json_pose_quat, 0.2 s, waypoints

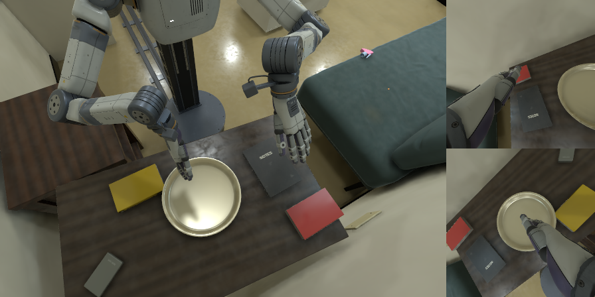R 559 -153 196, 22 78 -59, 38 -62 -69, 28, tips 56 104 74, 26 140 101, 5 153 102, -17 145 98, -40 121 88. L 628 33 268, -11 -13 -99, -98 -17 13, 29, tips 56 -104 74, 26 -141 100, 4 -153 102, -18 -145 98, -40 -122 85. Camera 793 -232 790, -34 21 -92, 47 88 3
{"right": {"position": [0.559, -0.153, 0.196], "rotation": [0.416, -0.881, -0.129, -0.184], "gripper": 0.028, "thumb": [0.056, 0.104, 0.074], "index": [0.026, 0.140, 0.101], "middle": [0.005, 0.153, 0.102], "ring": [-0.017, 0.145, 0.098], "little": [-0.040, 0.121, 0.088]}, "left": {"position": [0.628, 0.033, 0.268], "rotation": [0.084, 0.766, -0.637, -0.001], "gripper": 0.029, "thumb": [0.056, -0.104, 0.074], "index": [0.026, -0.141, 0.100], "middle": [0.004, -0.153, 0.102], "ring": [-0.018, -0.145, 0.098], "little": [-0.040, -0.122, 0.085]}}

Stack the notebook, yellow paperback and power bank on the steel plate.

{"right": {"position": [0.569, -0.123, 0.187], "gripper": 0.027, "index": [0.027, 0.143, 0.097], "little": [-0.040, 0.123, 0.085]}, "left": {"position": [0.630, 0.041, 0.251], "rotation": [0.136, 0.797, -0.589, 0.008], "gripper": 0.028, "thumb": [0.057, -0.103, 0.075], "index": [0.026, -0.144, 0.096], "ring": [-0.018, -0.144, 0.098], "little": [-0.040, -0.123, 0.085]}}
